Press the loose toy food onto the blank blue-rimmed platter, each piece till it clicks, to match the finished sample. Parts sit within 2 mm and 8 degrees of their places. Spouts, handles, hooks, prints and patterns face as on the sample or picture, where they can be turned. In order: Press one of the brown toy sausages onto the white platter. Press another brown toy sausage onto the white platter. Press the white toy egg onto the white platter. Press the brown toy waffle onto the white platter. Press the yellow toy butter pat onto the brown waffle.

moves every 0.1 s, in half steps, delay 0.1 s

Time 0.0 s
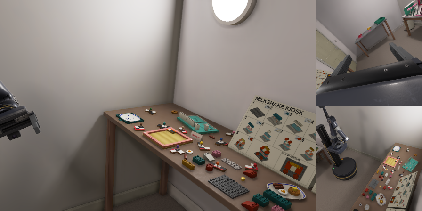C517 R418581405551508415418533453110e365500428

hold
B502501500
B506502500
R500500500 B513503500
B520505500
B525508499
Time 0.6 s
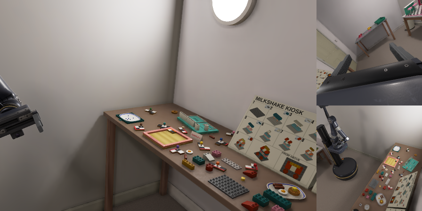C517 R420581408552508415418533453110e367500430

B531510499
B537511500
B543512500
B547513499
B552515499
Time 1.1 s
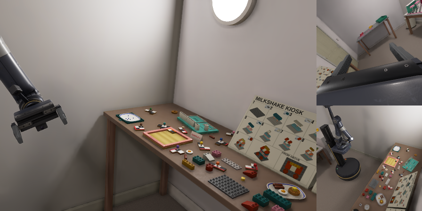C517 R431581426551508415418533454110e377500447

B555516499
B558517499
B562518499
B565519499
R502500500 B567519499
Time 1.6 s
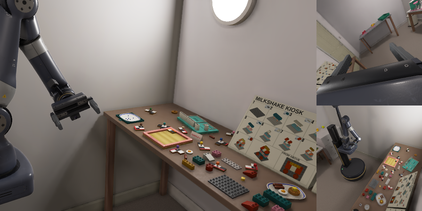C517 R449581454551508414417533454110e394500474

B568519499
B569520499
B568520499
B569520499
B568519498
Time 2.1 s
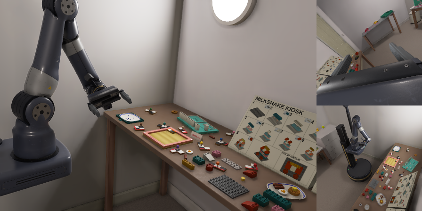C517 R470581487551508414417533454110e415500507

B566519498
B562518499
B560517500
B557517499
B553516499
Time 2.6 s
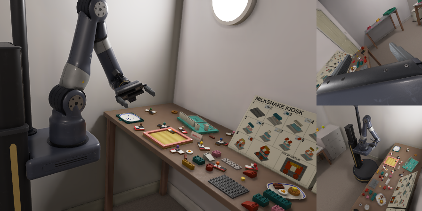C517 R490581517550508414417533455110e436500538

B549514499
B545513499
B540512499
B534510500
B528508500
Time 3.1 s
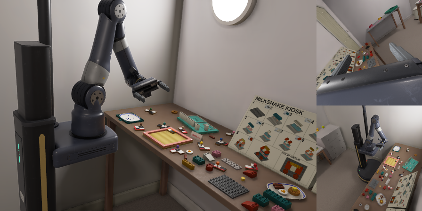C517 R504581539550508414417533455110e451500561

B521506500
B516504500
B510503500
hold
hold
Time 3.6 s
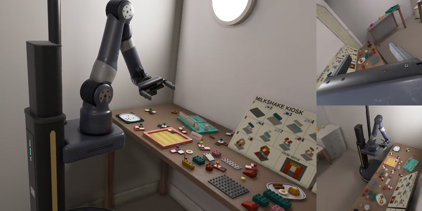C517 R510581547550508414417532455110e457500571

hold
hold
R502502498500500500494
R504514498497504506500
R510530497497508512482
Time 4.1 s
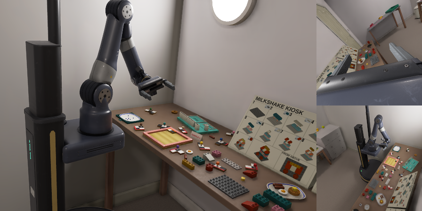C517 R510582547549508413416531456104e459501572

R523546492506516517500
R535558490520526520483
R543562490532530521500
R547562491540528520483
R547562491544524519500
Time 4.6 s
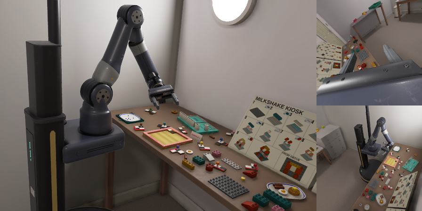C517 R518596545528529409405521478074e469504575

R549564495548522517500
R553566497551516515500
R557568498551512513500
R557572498551508511500
R559578498551506509500
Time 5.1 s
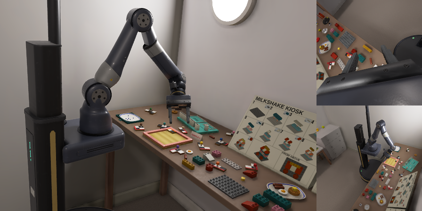C517 R533614545505570429401510502066e479507567

R552574499542502506500
R538566500530500505500
R524552500520500504500
R512538501512500503500
R504528500506498505500
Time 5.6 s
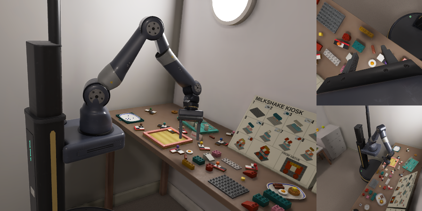C517 R544633545498589454400501507066e494515561

R500520500
R498510500
hold
hold
hold
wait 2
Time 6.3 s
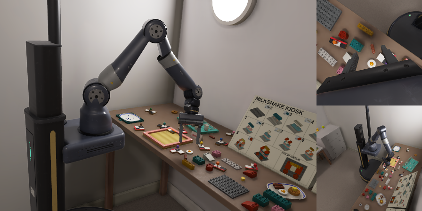C517 R544636545497589455400500506066e496517561

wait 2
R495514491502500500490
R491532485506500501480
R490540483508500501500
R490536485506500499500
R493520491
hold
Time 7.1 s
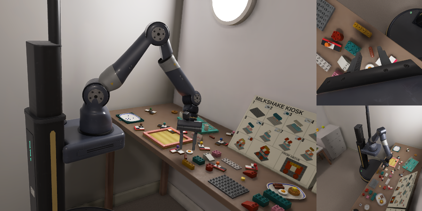C517 R543644542497591459400500506046e499519559

hold
R498500500
R496498498
R490486495500502498500
R481476494496504498500
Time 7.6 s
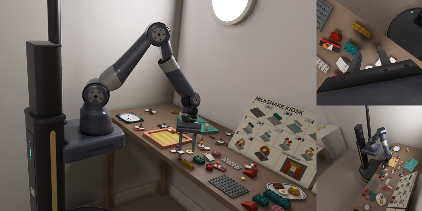C517 R542644541498591459400500506046e499519559

R473482491494506499500
R469494491494508501500
R477504492496506502500
R484512494498502502500
hold
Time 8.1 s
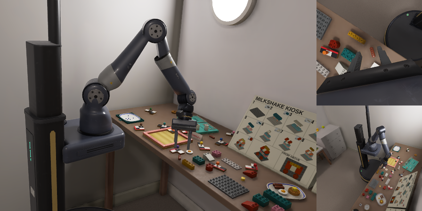C517 R536642539496589455401501511046e496516559

R498502500500502502500
hold
R500500500500500500500
R500502500500498500475
R500512500500496500500
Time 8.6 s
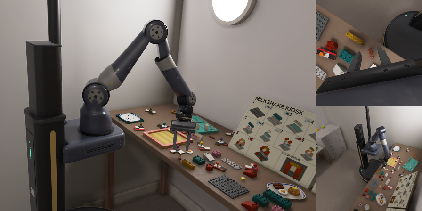C517 R535643539494589455401500512046e497517559

R500524500500494500500
R500534500500494500500
R500536500
R498530500
R500520500
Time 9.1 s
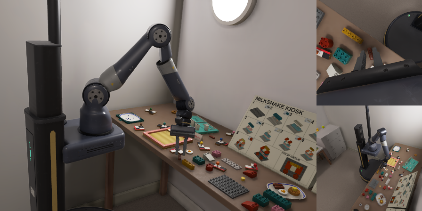C517 R535650539496589455400499508021e502521560

hold
hold
R498500500500500500479
hold
hold
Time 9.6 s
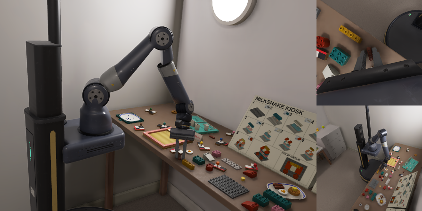C517 R535652539496589455400500508016e503523560

hold
hold
hold
R498482500
R498462502500498498500
R494448519501486494500
